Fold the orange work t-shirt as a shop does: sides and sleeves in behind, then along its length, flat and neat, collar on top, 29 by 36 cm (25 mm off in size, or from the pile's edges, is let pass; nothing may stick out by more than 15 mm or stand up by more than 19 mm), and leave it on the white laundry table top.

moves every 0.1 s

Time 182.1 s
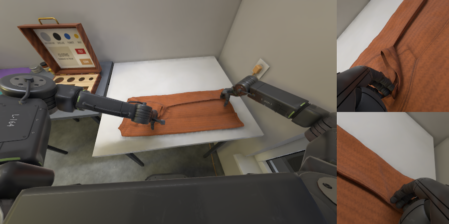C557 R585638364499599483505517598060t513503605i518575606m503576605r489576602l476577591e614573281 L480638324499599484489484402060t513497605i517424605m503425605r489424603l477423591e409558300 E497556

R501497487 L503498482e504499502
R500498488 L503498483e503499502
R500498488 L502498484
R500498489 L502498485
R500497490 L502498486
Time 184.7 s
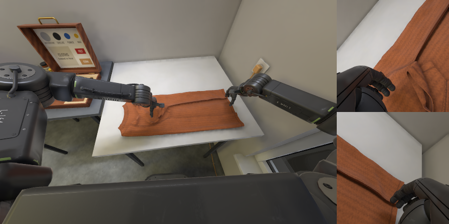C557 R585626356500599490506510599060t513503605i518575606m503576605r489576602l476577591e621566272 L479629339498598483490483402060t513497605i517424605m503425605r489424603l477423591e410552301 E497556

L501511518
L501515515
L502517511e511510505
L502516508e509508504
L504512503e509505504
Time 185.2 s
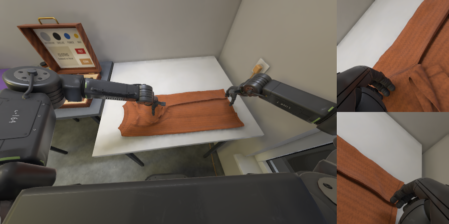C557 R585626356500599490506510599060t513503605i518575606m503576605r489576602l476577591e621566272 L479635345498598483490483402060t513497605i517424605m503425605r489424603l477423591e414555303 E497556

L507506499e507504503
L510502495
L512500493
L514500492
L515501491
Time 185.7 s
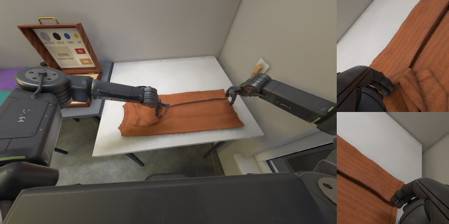C557 R585626356500599490506510599060t513503605i518575606m503576605r489576602l476577591e621566272 L485637343498599483490483402060t513497605i517424605m503425605r489424603l477423591e417557305 E497556

L516501490
L517501490
L518500489
L519500489
L520499488e516501505
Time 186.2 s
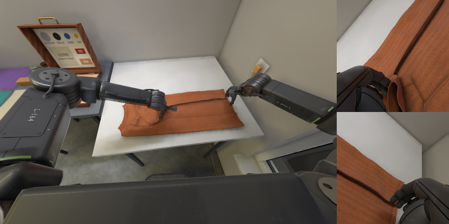C557 R585626356500599490506510599060t513503605i518575606m503576605r489576602l476577591e621566272 L492637339498599483490483402060t513497605i517424605m503425605r489424603l477423591e422559306 E497556

L521499488e517501505
L521499488e518500505
L520499488
L519499489
L518498489
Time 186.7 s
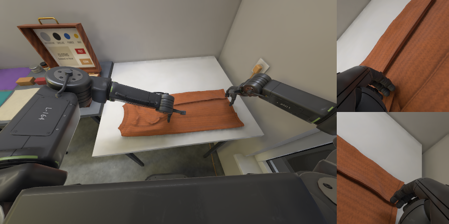C557 R585626356500599490506510599060t513503605i518575606m503576605r489576602l476577591e621566272 L501637334498599483490483402060t513497605i517424605m503425605r489424603l477423591e430559309 E497556

L515497490
L513494491
L510491493
L509488494
L507487495
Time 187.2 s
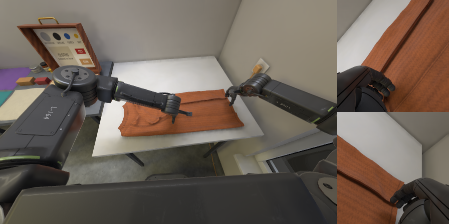C557 R585626356500599490506510599060t513503605i518575606m503576605r489576602l476577591e621566272 L507634331498599483490483402060t513497605i517424605m503425605r489424603l477423591e434559309 E497556

L506488495
L503492497
hold
hold
L499499499
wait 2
R499497499 L499497499
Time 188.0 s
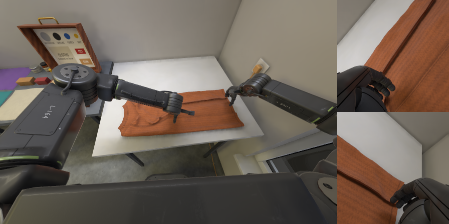C557 R585626356500599490506510599060t513503605i518575606m503576605r489576602l476577591e621566272 L508631331498599483490483402060t513497605i517424605m503425605r489424603l477423591e435558310 E497556

R499491499e500492501 L499491499e501490500
R499482499e500484500 L499483499e501482500
R499473498e500476500 L499474499e501474500
R499467498e500473500 L499468499e500471500
R499467499e500472501 L499468499e500471500
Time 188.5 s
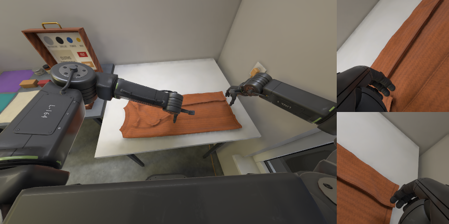C557 R585625355500599490506510599060t513503605i518575606m503576605r489576602l476577591e621566272 L508630331498599483490483402060t513497605i517424605m503425605r489424603l477423591e435557310 E497556

R499471499e500474501 L500472499e500474500
R499475499e499477501 L500475499e500477500
R499475499e499476501 L500475499e500476500
R499477499e499475501 L499477499e501476500
R499483499e499479502 L499483499e501480500
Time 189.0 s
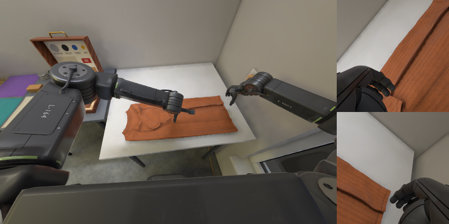C557 R585624355500599490506510599060t513503605i518575606m503576605r489576602l476577591e621566272 L508630331498599483490483402060t513497605i517424605m503425605r489424603l477423591e435557310 E497556

R499491499
hold
L499499499
hold
hold
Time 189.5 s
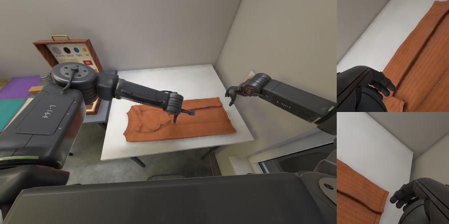C557 R585625356500599490506510599060t513503605i518575606m503576605r489576602l476577591e621566272 L508631331498599483490483402060t513497605i517424605m503425605r489424603l477423591e435557310 E497556

R492498494501498500500t500502500i500499500m500498500r500497500l500496501 L494499499500501500500t500499500i500503500m500502500r500501500l500502501
R484498490501495501500t500507500i500494500m500492500r500495500l500493501 L489499499501502499500t500494500i500506500m500508500r500507500l500508501
R476499486501493501500t500501500i500501500m500499500r500495500l500496501 L485499499501503499500t500490500i500506500m500505500r500510500l500506501
R471499484501492501500t500512500i500495500m500497500r500495500l500497500 L482499499501504499500i500506500m500505500r500504500l500504500
R468499482501491500500t500501500i500499500m500498500r500498500 L480499499501504500500t500497500i500505500m500505500r500504500l500503500
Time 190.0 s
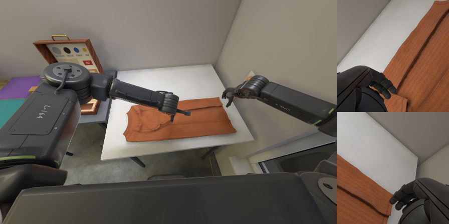C557 R578625352500600491499509600053t513507605i518573606m503572605r489571602l476571592e622566271 L504631331498599484487484402046t513489605i517431605m503430605r489432603l477429592e431557309 E497556

R466499481501490500500t500503500i500497500m500495500r500495500l500496500 L479500500502504500500t500501500i500501500m500501500
R463500479501489501500t500502500i500496500m500495500 L478500499502504499500t500496499i500503500m500502499l500502500
R461500478501488501500m500496500 L476500500502505499500t500499500i500502500m500501500e476495493
R458500477501487501500i500496500 L474500500502505499500t500497500m500502500
R456500476502487501500t501512498i500494499m500496499 L473500500502505499500t501490499i500506500m500504500
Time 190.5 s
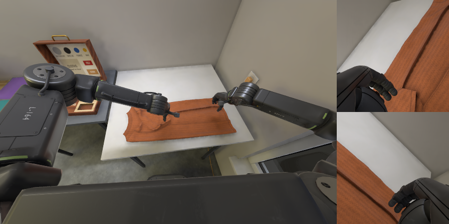C557 R565626344501600493485507599042t513513605i518567606m503566605r489566602l476568592e621567272 L496632331498599487481487403040t513487604i517435605m503434605r489434603l477432592e421555306 E497556

R453501475502486501500t502526493i500487497m500492498 L472501500502506499500t500500499i501500500m500501500
R452501475502486501500t500498500i500500499m500501500 L471501500502506499500t500502500i500499500
R450501475502485501500i500504501m500503501 L470501500502506500500
R449501475502485501500 L469501500502506499500m500499500e474494486
R447501474502484501500 L469502500503506499500e472495484
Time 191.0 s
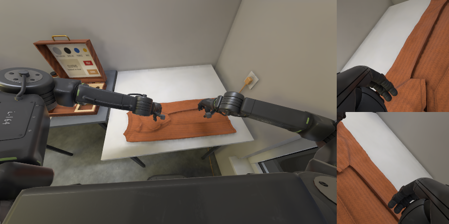C557 R543627333501600496462504593037t513515604i518565605m503565605r489566602l476568592e617573277 L483633332498600490471490405039t513486604i517435605m503435605r489434603l477432592e409554300 E497556

R446501474502484501500 L469502500503506499500
R445502474502484501500 L468502500503507499500
R445502475502484501500 L468502501502507499500
R444502475501483501500 L467503501502507499500
R444502476501483501500 L468503501502507499500
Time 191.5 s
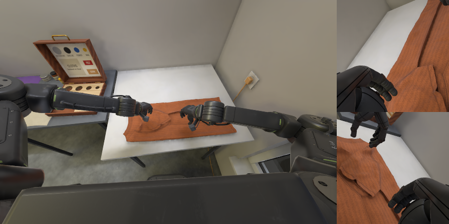C557 R520627322500600499441501581040t513513605i518565606m503565606r489566602l476568592e607582286 L470633332499600494462494408040t513487604i517435605m503435605r489434603l477432592e397553292 E497556

R443503476501483501500 L468503500503507499500
R443504477501482501500 L468503500503506499500
R444505477500482500500 L468503501503506499500e478500476
R444507478500482500500 L468504501502507500500e480500477
R445508478500483500500 L469504501502508500500e483502478
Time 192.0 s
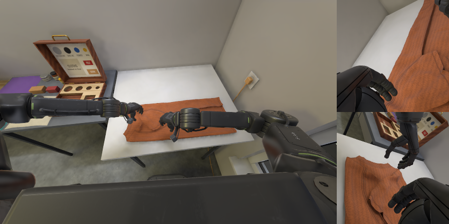C557 R495630312500600500422500563040t513513605i518565606m503565606r489566602l476568592e589590297 L456635333500600498453499412040t513487604i517435605m503435605r489434603l477432592e387553282 E497556

R445509479500483501500 L470504501502509500500e485500480
R446509479500483501500 L471504501501511499500e488498483
R447510479500483501500 L472506501500513500500e491496487
R449510480500484501500 L472506501500514500500
R451511481500485501500e470504506 L473507501500514500500e499489498
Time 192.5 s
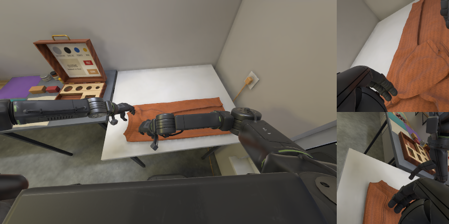C557 R472634303500600500409500541040t513513605i518565606m503565606r489566602l476568592e569595303 L443638333500600499438500421040t513487604i517435605m503435605r489434603l477432592e383552274 E497556

R453512483500485501500e455503505 L474507502500513500500e501488501
R454512483500485500500e456503504 L476508503501512500500e500496500
R456512484501486500500 L477509503501512501500e495509494
R458511485501487500500e458495504 L478508502501512501500e492521487
R461510486500488501500e460487505 L480507500500512500500
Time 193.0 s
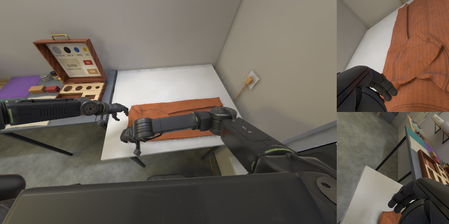C557 R452639296500600500402500521040t513513605i518565606m503565606r489566602l476568592e549595304 L432641335500600500425500434040t513487604i517435605m503435605r489434603l477432592e381552272 E497556

R464510487500489501500e462488502 L481507499500511499500
R467510488500490501500e466497495 L483507500500510500500
R470509489500490501500e469503492 L485507501501509500500
R473508491500491501500e471502491 L487506501501508501500
R476506492500492501500e475500493 L488505500500506500500
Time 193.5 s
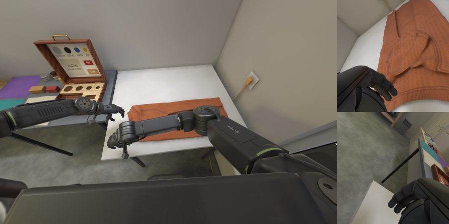C557 R439644292500600500400500506040t513513605i518565606m503565606r489566602l476568592e535594303 L425645335501600500417500445040t513487604i517435605m503435605r489434603l477432592e380560268 E497556

R484504494 L492503499500504500500
hold
hold
hold
hold
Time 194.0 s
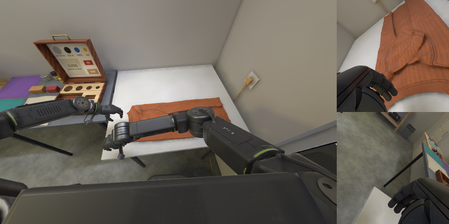C557 R433645290499600500400499501040t513513605i518565606m503565606r489566602l476568592e531593301 L422646335501600500414500449040t513487604i517435605m503435605r489434603l477432592e380561268 E497556

hold
hold
R502499499 L502498499
R503499499 L503498499
hold
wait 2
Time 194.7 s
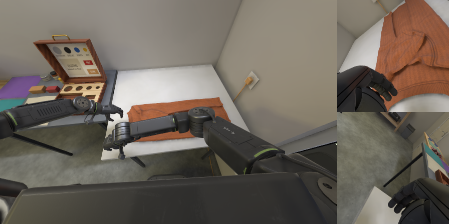C557 R434645290499600500400499501040t513513605i518565606m503565606r489566602l476568592e531593301 L423646335500600500414500449040t513487604i517435605m503435605r489434603l477432592e380561268 E497556

hold
B504500496
B514498487
B527496474
B536495466
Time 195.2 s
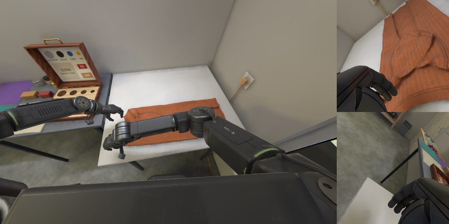C556 R434645291499600501400499501040t513513605i518565606m503565606r489566602l476568592e531594302 L423646336501600500414501449040t513487605i517435605m503435605r489434603l477432592e380561267 E497556

B538495464
B531496471
B517497483
hold
hold
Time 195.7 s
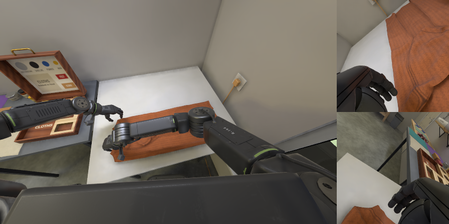C557 R434645289499600500400499501040t513513605i518565606m503565606r489566602l476568592e531593300 L423646334501600500414500449040t513487604i517435605m503435605r489434603l477432592e379560266 E497556

hold
R501501503
hold
hold
hold
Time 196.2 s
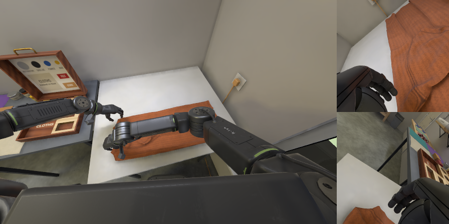C557 R434645290499600500400499501040t513513605i518565606m503565606r489566602l476568592e531593301 L423646335501600500414500449040t513487604i517435605m503435605r489434603l477432592e380561267 E497556

hold
hold
hold
hold
R501504500 L501504499
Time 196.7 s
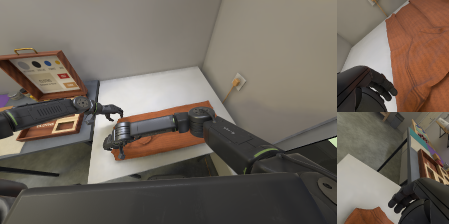C557 R434645290499600500400499501040t513513605i518565606m503565606r489566602l476568592e531593301 L423646335501600500414500449040t513487604i517435605m503435605r489434603l477432592e380561268 E497556

R501509499 L501508499
R501514498 L502513498
R502518499 L502516499
R502520499 L502520499
R502521500 L502521499
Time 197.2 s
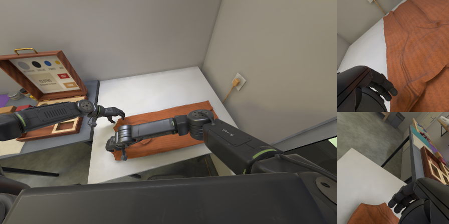C557 R434652290499600500400499501040t513513605i518565606m503565606r489566602l476568592e531596300 L423653335501600500414500449040t513487604i517435605m503435605r489434603l477432592e381564269 E497556

R501521500 L502520499
R501520499e497512489 L502519499
R501517499500500500500e498514487 L502516499
R502515499e499514488 L501514499500500501500
Re499509492 L501509499
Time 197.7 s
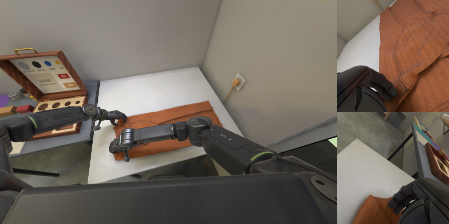C557 R434661290500600500400500501040t513513605i518565606m503565606r489566602l476568592e531601296 L423661335500600500414500449040t513487604i517435605m503435605r489434603l477432592e384569271 E497556

R501504499
L501500499
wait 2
R501500499 L501499499
R501501499 L501500499
R501502499 L501502499
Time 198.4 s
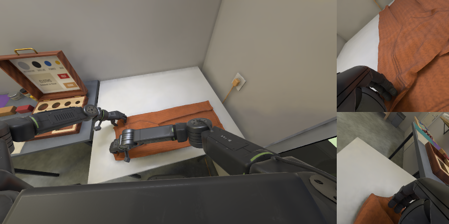C557 R434662290500600500400500501040t513513605i518565606m503565606r489566602l476568592e531602294 L423662335500600500414500449040t513487604i517435605m503435605r489434603l477432592e384570272 E497556

R501502500 L501502499
L501503499
R501501499 L501502499
R501501499 L501503499
R501502499
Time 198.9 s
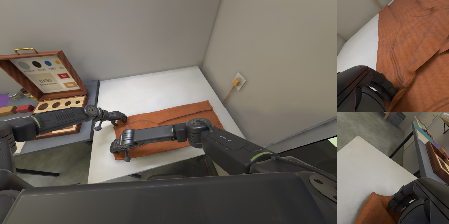C557 R434663290500600500400500501040t513513605i518565606m503565606r489566602l476568592e530602294 L423663335500600500414500449039t513487605i517435605m503435605r489434603l477432592e384571272 E497556

R501502499t499500500
R501502499
hold
Li501499501
hold
Lm500499501
R501501500500500500500 Li500498500
hold
Rt500503500i500496500m500497500r500497500l501498500 Lt500497500i500504500m500502500r500503500l500502500
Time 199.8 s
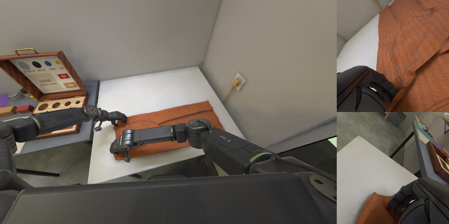C557 R434663291500600500400500501040t512513604i518565606m503565606r489566602l476567592e530602294 L423663335500600500414500449039t513487605i518435605m503435605r489434603l477432592e384571272 E497556

R501502500t500505500i500494500m500494500r500495500l501496500 Lt500495500i500505500m500505500r500506500l500504500
Lt500495500i500505500
Rt500505500i500494500m500494500r500495500l500497500 Lt500495500i500506500m500505500r500506500l500504500
Rt500505500i500494500m500494500r500495500l500497500 Lt500496500i500506500m500505500r500506500l500504500
Rt500505500i500494500m500494500r500495500l500496500 Lt500496500i500506500m500505500r500506500l500504500
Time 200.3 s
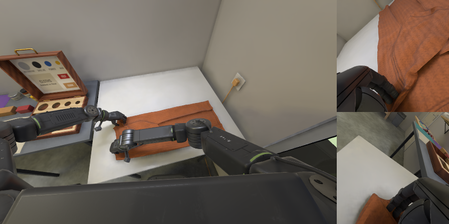C557 R434663290500600500400500501029t512515605i518556606m503556606r489558602l477562592e529602294 L423663336500600500414500449026t513480605i518442606m503441605r489443603l477438592e384571272 E497556

Rt500506500i500493500m500494500r500495500 L500503499t500496500i500507500m500505500r500506500l500504500
Rt501506500i500493500m500494500r500495500l500496500 Lt500495500i500507500m500505500r500506499l500505500
R501501500t501507500i500493500m500494500r500495500l500496500 L500502498t500495500i500507499m500505500r500506499l500505500
Rt501508499i500493499m500494499r500495500l500495500 Lt500495500i500508499m500505500r500506500l500505500
R501502500t501508499i500492499m500494499r500495500l500495500 Lt500495500i500507499m500505500r500505500l500506500
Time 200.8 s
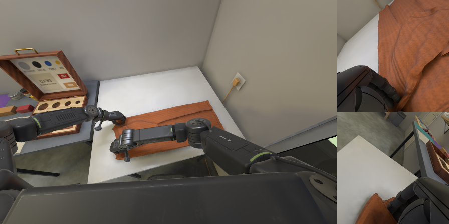C557 R434663291500600500400500500016t512519605i518547606m503548605r489551602l477556592e529602294 L423663335500600500414500449012t513474605i518450606m504449605r489452602l477446592e384571272 E497556

Rt500508499i500493499m500494499r500495500l500495500 Lt500495500i500506500m500504500r500505500l500506500
Ri500494499m500495500r500495500l500494500 Lt500495500i500506500m500504501r500506500l500506500
Rt500507499i500494498m500495500r500495500l500494500 L500503499t500495500i500506500m500504501r500505500l500506500
Rt501505500m500495501r500495500l500494500 Lt500495500i500507499m500505500r500506500l501506500
Ri500499500m500500499r500494500l500493500 Lt500494500i500508498m500506500l501506500
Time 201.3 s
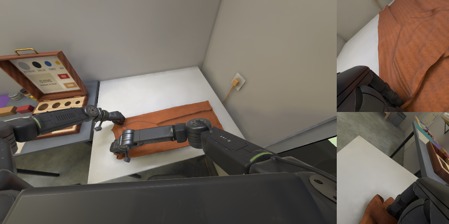C557 R434663291500600500400500500006t512522605i518540605m503541606r489543602l477547592e529602295 L423663336500600500414500449001t513469605i518456606m504455605r489459602l477455592e384572272 E497556

Rt502512497i499496499m500498498r500494500l500492500 L499502498t500492500m500506500l501506500
Rt502520494i499492497m501496497 Lt500494499i499504499m500501500r501502500
Rt503523492i498489495m501494498 Lt501486495i499508497m500503498
Lt502477492i498513495m500507497
Rt502520493m500494498 Lt503472489i498515493m500508496
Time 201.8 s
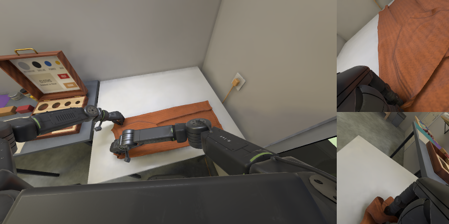C557 R434663291500600500400500501000t513528604i521538604m504541605r489538602l477540592e530602294 L423663335500600500414500449000t512468606i519458606m503457606r490462602l477460592e384571272 E497556

Rt502520493m500493497 Lm501508497
R501502500t502521493
hold
hold
Rt502521492m500492496
hold
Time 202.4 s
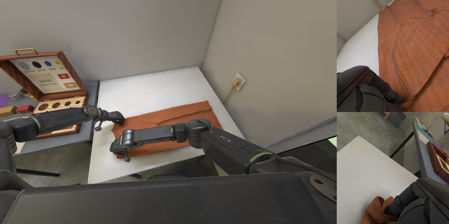C557 R434663291500600500400500501000t512528604i521538604m502540606r489538602l477540592e530602295 L423663336500600500414500449000t512467606i518456606m504457606r490462602l477460592e384571272 E497556

L501503499
Rt502521492
L501502499
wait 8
Lt503478492i498513495m499504498r499497500l499498500
L500500499t501495497i500499499m499493499r498487502l497492501
L500499499501501499500t501514499i501483500m499483500r499474502l498476501
